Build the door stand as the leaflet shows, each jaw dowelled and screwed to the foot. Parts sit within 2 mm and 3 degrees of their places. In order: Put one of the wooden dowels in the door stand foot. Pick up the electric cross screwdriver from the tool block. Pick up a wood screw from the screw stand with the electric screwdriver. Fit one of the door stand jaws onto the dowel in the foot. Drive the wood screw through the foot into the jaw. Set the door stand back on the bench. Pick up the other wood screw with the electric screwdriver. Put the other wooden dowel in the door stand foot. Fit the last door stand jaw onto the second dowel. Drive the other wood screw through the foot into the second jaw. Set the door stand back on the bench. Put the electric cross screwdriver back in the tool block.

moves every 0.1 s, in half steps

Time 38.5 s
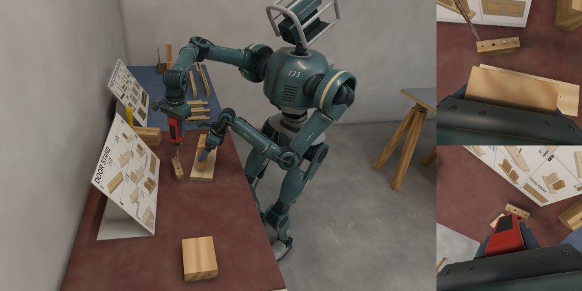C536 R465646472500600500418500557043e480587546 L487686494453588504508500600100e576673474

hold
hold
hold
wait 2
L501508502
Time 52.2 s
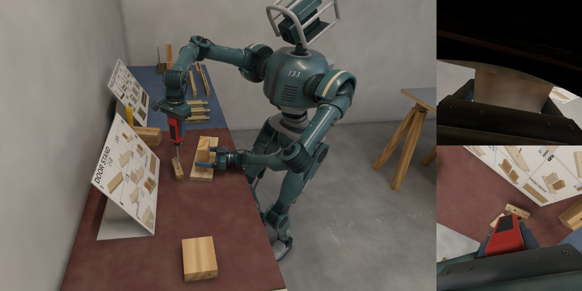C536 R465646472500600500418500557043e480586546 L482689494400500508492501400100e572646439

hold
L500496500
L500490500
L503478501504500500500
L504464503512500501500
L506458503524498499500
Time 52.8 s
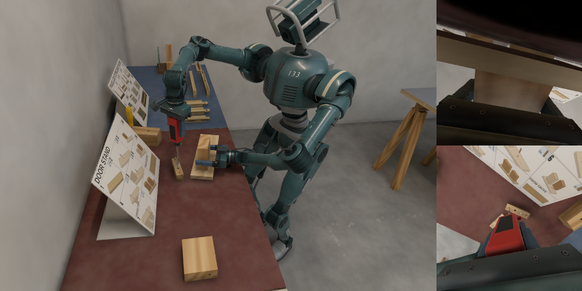C536 R465646472500600500418500557043e480586546 L482687494400501508492503400100e573645437

L510454502533498498500e509490486
L513458502542496498500e513496486
L515464503549496499500e518506491
L518470504554496499500e523514492
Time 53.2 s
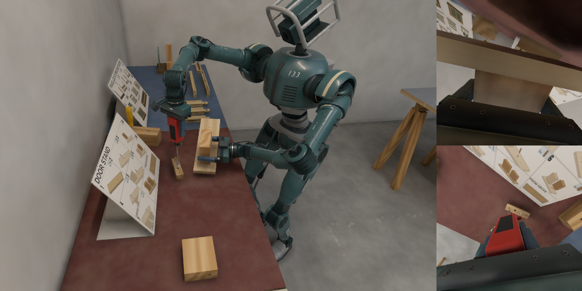C536 R465646472500600500418500557043e480586546 L485678494400501506495532405100e576645435

L518472504554496499500e524516494
L518478504551496498500e523518497
L517482502552496500500e524520499
L517486502554496499500e525524500
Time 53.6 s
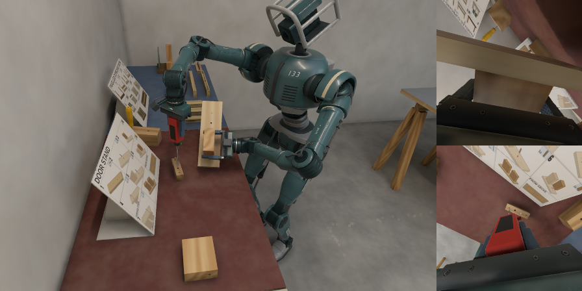C536 R465646472500600500418500557043e480586546 L488674495400500503498565424100e581648434

L518492504554496499500e524526503
L519496506553498501500e523528506
L517500502553496501500
L517502502553496501500
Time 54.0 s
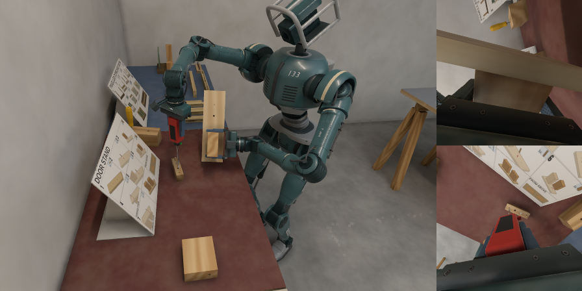C536 R465646472500600500418500557043e480586546 L491673495400500500500586450100e586654434

L516502505553496501500
L518504504553496501500
L518504504553496501500
L518506504553496501500e523522510
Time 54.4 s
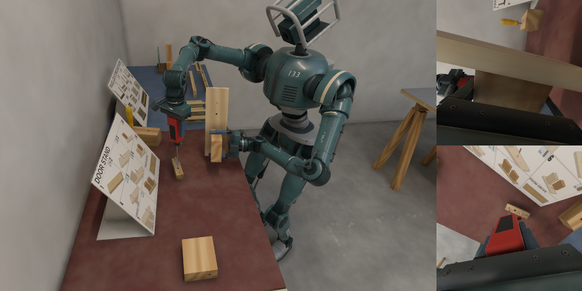C536 R465646472500600500418500557043e480586546 L495674496400500496500600491100e592661437

L518506504553496501500e522520511
L517504502552496504500e524522512
L518506504552496504500e525524514
L518506504552498504500
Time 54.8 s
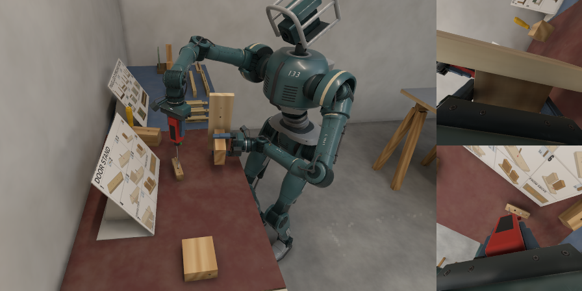C536 R465646472500600500418500557043e480586546 L499676497400500493498596529100e597665440

L518506504552498504500
L518504504550496505500
L518504504549496503500
L518504504550496505500
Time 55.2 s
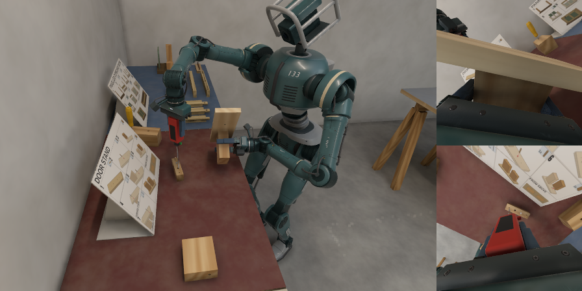C536 R465646472500600500418500557043e480586546 L503677498400500491494578562100e603670444

R503496501 L517504502550496505500e522514516
R506486503 L517504502550496505500e521512514
R511472508500498500500 L516504505550498505500e521514514
R521452514500494500500 L518508504549496508500e523516517
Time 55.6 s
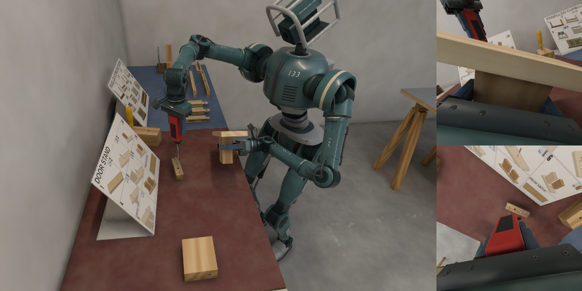C536 R466644472500600500417500556043e480585547 L506679498401501488490549587100e608673447

R533436519500492500500 L518508504549496508500e523514517
R544418527500492500500 L518512504547496507500e523512517
R555412532500490500500 L516518505544498506500
R566420540500490500500 L513522502535498506500
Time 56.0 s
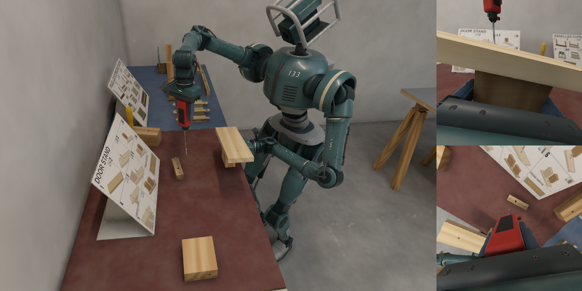C536 R474628478499600500414499551042e481576553 L510682499401500485485514598100e613676451

R577436547502488499500 L510526502525498505500
R586460556502488499500 L505528502514498501500
R595478560502490499500e502472551 L504526503507500501500
R603490563499490498500e505474547 L503518501503500501500
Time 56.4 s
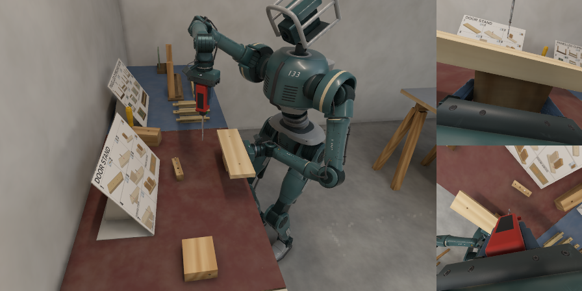C536 R492619489499600500410499544042e482569563 L511688499401500484484500599100e616678453

R603496563499488498500e506478542 L503512501
R594504559501490497500e506484533 L500512500
R578512549502492499500e505488522
R559514534501494497500e504492512
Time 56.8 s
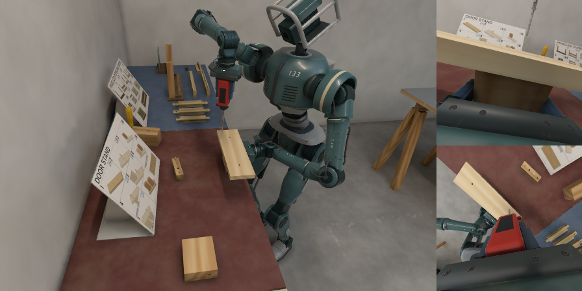C536 R511620501499600500407499537042e483565571 L511688499401500484484500599100e616678453

R540516524501496497500 L502512499
R520514512
R507510505
R502504499500500500500
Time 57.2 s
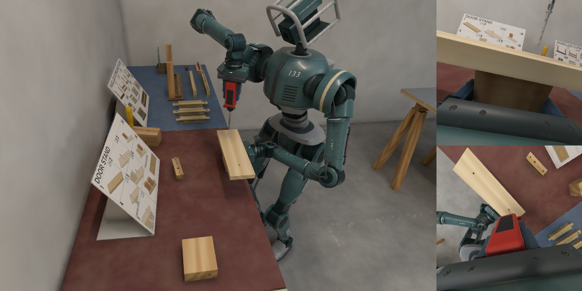C536 R517623504500600500407500536042e483565571 L511688499401500484484500599100e616678453

hold
R500500500
hold
hold
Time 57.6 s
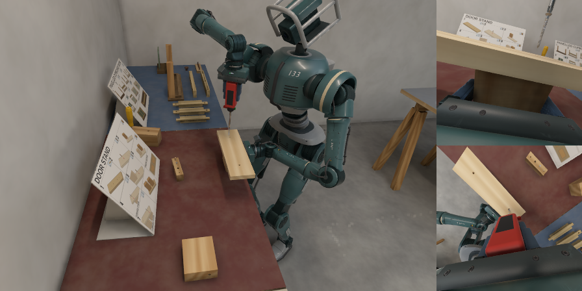C536 R517624504500600500407500536042e483565571 L511688499401500484484499599100e616678453

R501500502
R503504505
R505506504
R505508504
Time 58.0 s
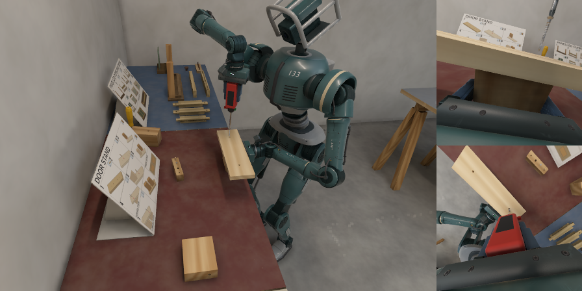C536 R518625505500600500407500536042e483565572 L511688499401500484484499599100e616678453

R502510504
R499512503
R498510501
R500508500
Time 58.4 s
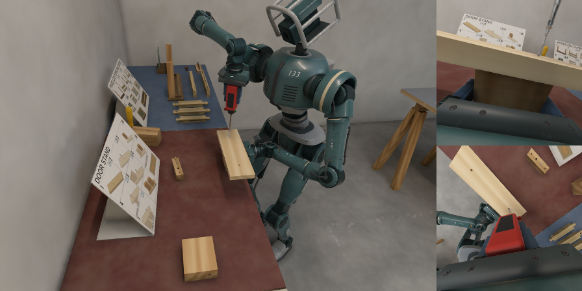C536 R518627506500600500407500536042e482566572 L511688499401500484484500599100e616678453

hold
R499500498
R499498498
hold
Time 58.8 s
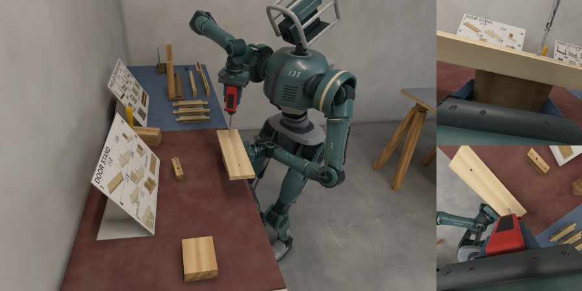C536 R518628505500600500407500536042e482566571 L511688499401500484484500599100e616678453

hold
R500504500
R500512500497500499500
R500516500
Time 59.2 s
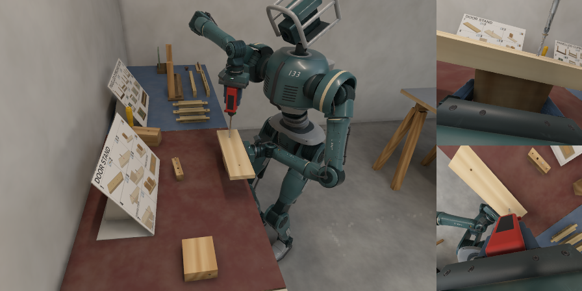C536 R518629505500600500407500536042e482567571 L511688499401500484484500599100e616678453

R497516499
R499510498
hold
R500500500
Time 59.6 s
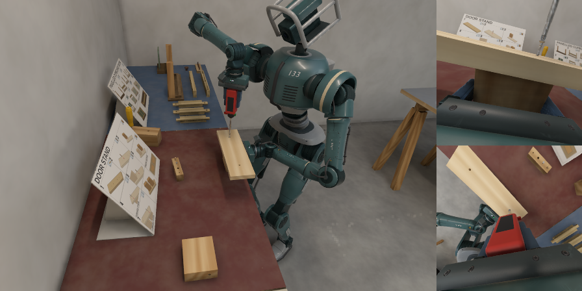C536 R518631505500600499407500536042e481568571 L511688499401500484484499599100e616678453

hold
hold
R500506500
R500512500
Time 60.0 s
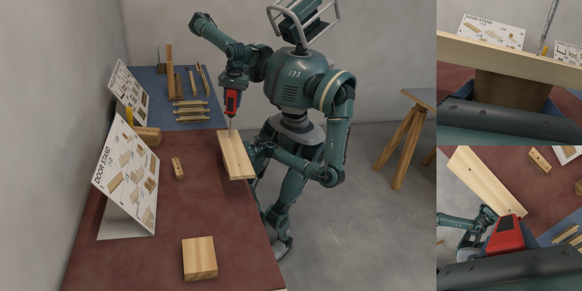C536 R518631506500600499407500536042e481568571 L511688499401500484484500599100e616678453

R499518498
R499522498
R497524499
R498526501
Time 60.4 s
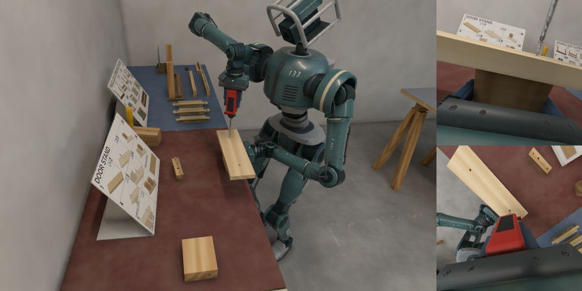C536 R518631505500600499406500535042e481568571 L511688499401500484484500599100e616678453

R498526501
hold
R497528499
hold
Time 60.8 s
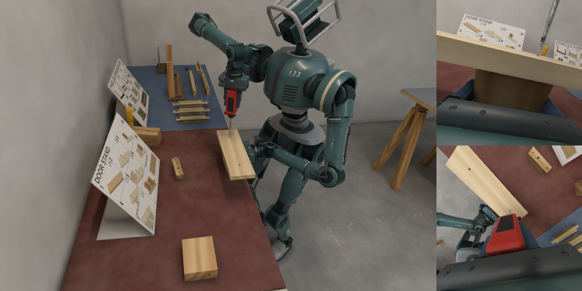C536 R518632506500600500406500535042e481568571 L511688499401500484484500599100e616678453

R497526499499500498490
hold
R499526498
hold
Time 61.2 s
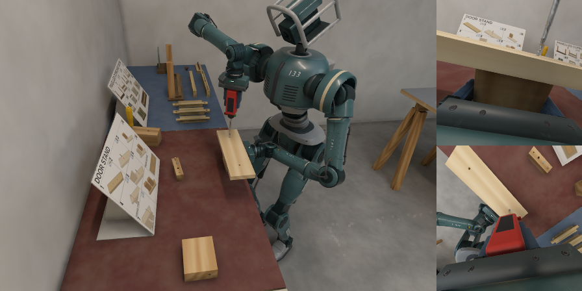C536 R518632506499600500406500535042e481568570 L511688499401500484484500599100e616678453

hold
hold
hold
hold
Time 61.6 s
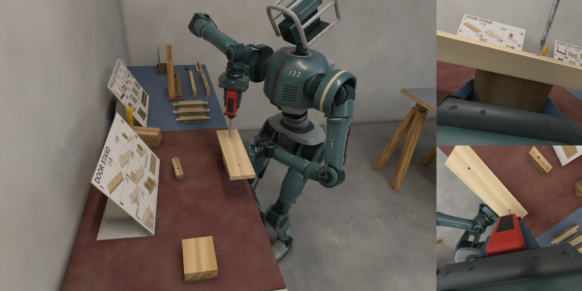C536 R518633506499600500406500535042e481569570 L511688499401500484484500599100e616678453

hold
hold
hold
R499522498
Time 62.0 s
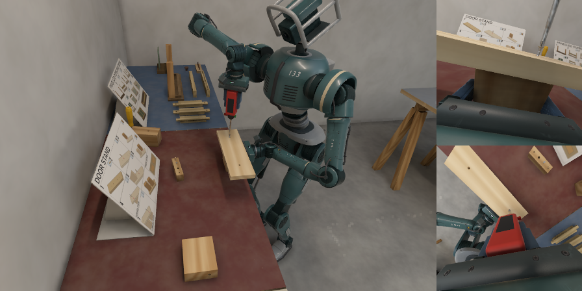C536 R518633506499600500406500534042e481569570 L511688499401500484484500599100e616678453

R499524498
R499526498
R497526499
R497526499
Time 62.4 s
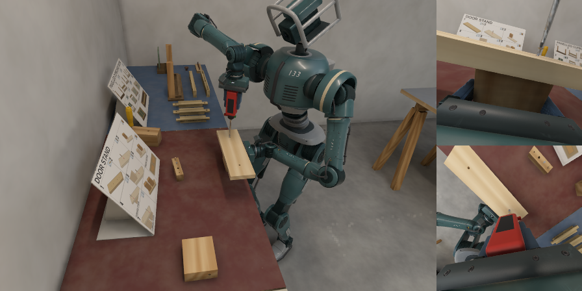C536 R518633506499600500406500534042e480569570 L511688499401500484484500599100e616678453

R497526499
R499528498
hold
hold
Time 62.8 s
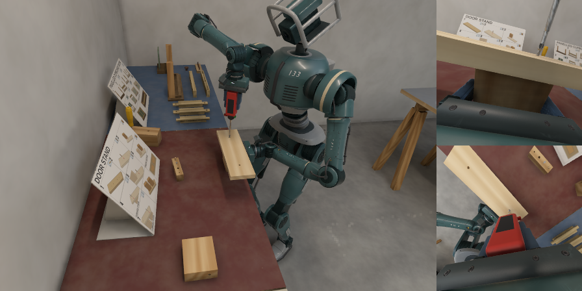C536 R518634506499600500406499534042e480569570 L511688499401500484484500599100e616678453

hold
R497526499
R497528499
hold
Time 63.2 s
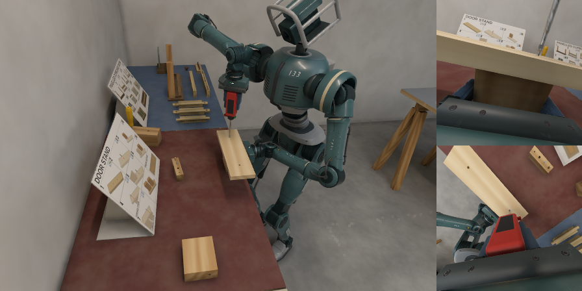C536 R518634506499600500406500534042e480569570 L511688499401500484484500599100e616678453

hold
hold
R499526498
R499528498
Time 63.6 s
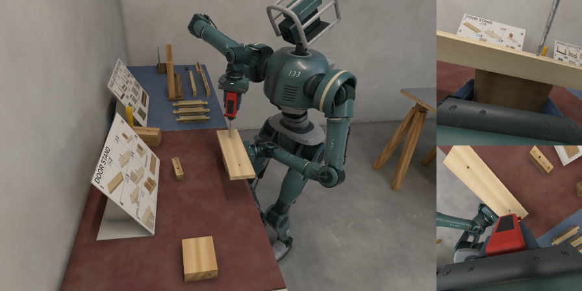C536 R518634506499600500406499534042e480569570 L511688499401500484484500599100e616678453

hold
hold
hold
R497528499
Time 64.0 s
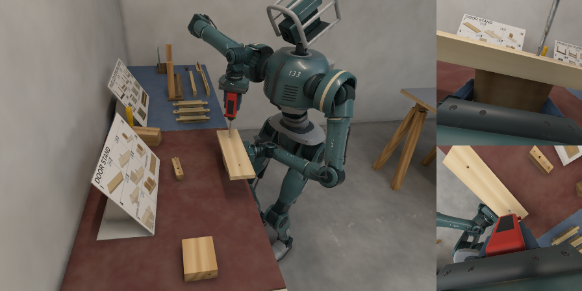C536 R518635506499600500406499534042e480569570 L511688499401500484484500599100e616678453

hold
hold
hold
R499528498
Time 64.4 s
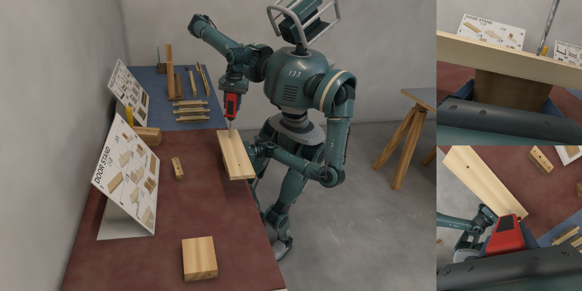C536 R518635506499600500406500534042e480570570 L511688499401500484484500599100e616678453

hold
hold
hold
R497528499
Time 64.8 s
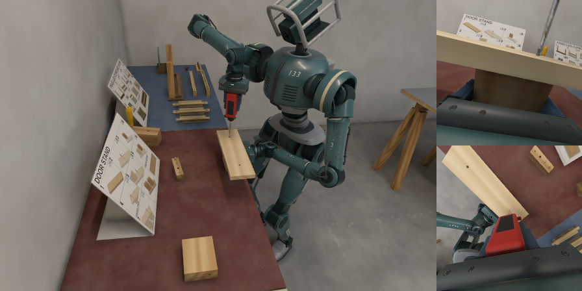C536 R518635506499600500406499534042e480570570 L511688499401500484484500599100e616678453

hold
hold
R499528498
hold
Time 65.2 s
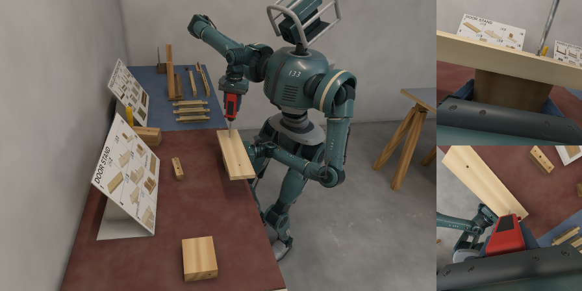C536 R518636506499600500406499534042e480570570 L511688499401500484484500599100e616678453

hold
hold
R497528499
hold
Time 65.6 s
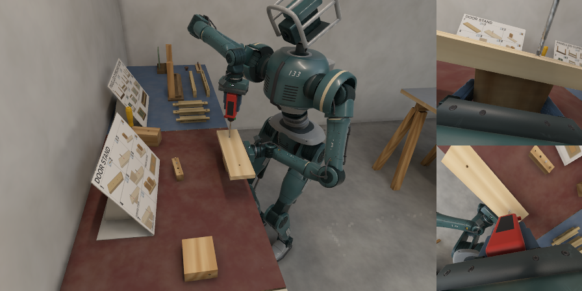C536 R518636506499600500406500534042e480570569 L511688499401500484484500599100e616678453

hold
hold
R499528498
hold
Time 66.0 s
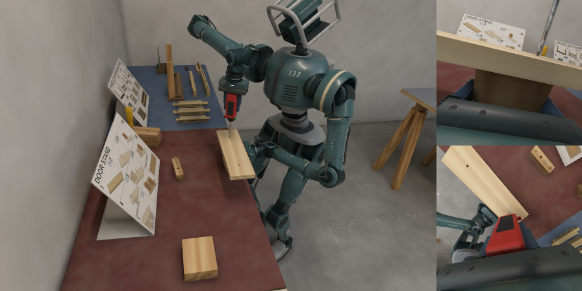C536 R518636506499600500406499533042e480570569 L511688499401500484484500599100e616678453

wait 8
R497524499
R497520499
R499508498
R499494498
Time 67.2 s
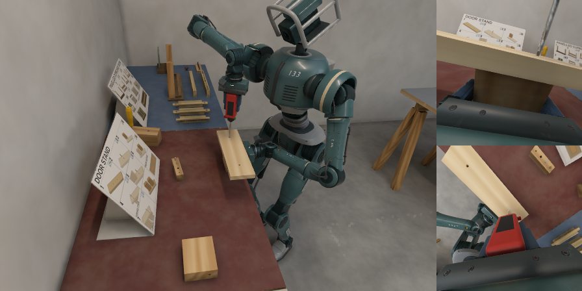C536 R518636506500600500406500534042e480570570 L511688499401500484484500599100e616678453

R499474498
R494458497498506501500
R477456492498512501500
R459468486500522500500
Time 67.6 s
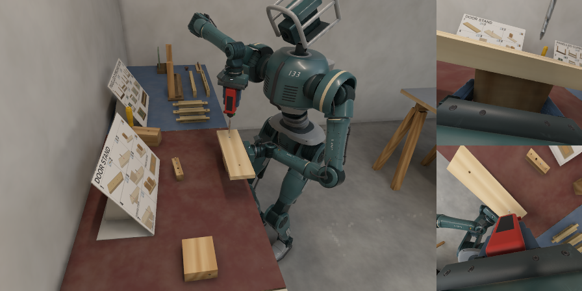C536 R517630505499600499407500537042e481569571 L511688499401500484484500599100e616678453

R434492478500532500500e497500508 L502508499
R418512473500542500500e495508503 L502504499
R404530467500550500500e491518496 L502494499496500497500
R395540465500554500500e487524489 L502482499492500497500
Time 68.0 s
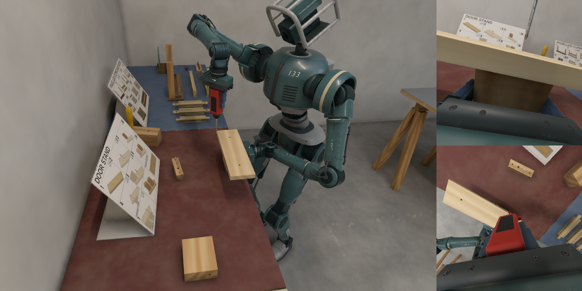C536 R503630500500600499420500560042e479571572 L511688499401500484484500599100e616678453

R391544465500556500500e487526480 L500470500483500498500
R391544465500556500500e489528474 L498464501474500498500
R394546466499556503500e490530469 L498468501466500495500
R398546466499554503500e492530463 L498472501459500495500
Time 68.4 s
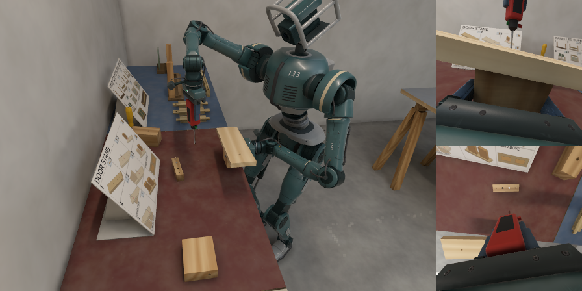C536 R477640492501600500454500589042e477577567 L511682499401500484484517597100e615677451

R412546470499546503500e494532463 L498478501453500493500
R429546477500536500500e496532466 L498484501451500492500
R452542482500526500500 L497488499448500491500
R471534488498516501500 L497490499448500491500e480490488
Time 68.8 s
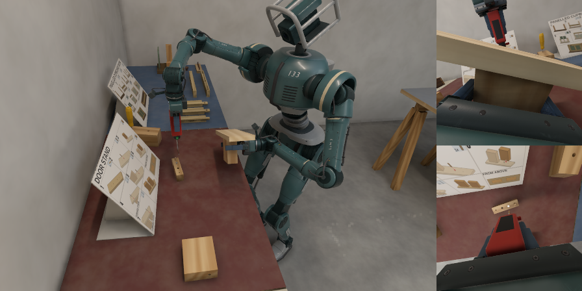C536 R461650487501600500481500598042e476583560 L510679499401500485487551585100e612675449

R490524494 L497490499449498493500e480490488
R497514499 L498492501451498492500e482490491
R500504500500500500500 L498492501450500490500e484490491
L498492501450500490500e483490489
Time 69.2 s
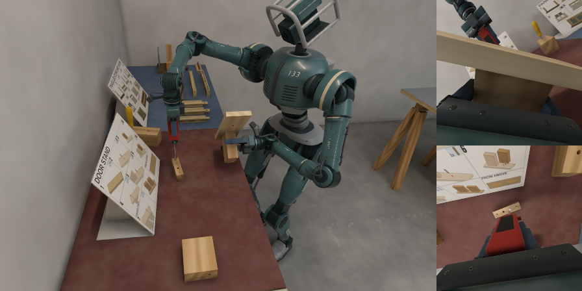C536 R460654486500600499484501599042e475585559 L510677499401500484490579560100e608673447

R502498499 L497492499451500492500
L497492499449500493500
L498492501451500492500
L500492500451498492500
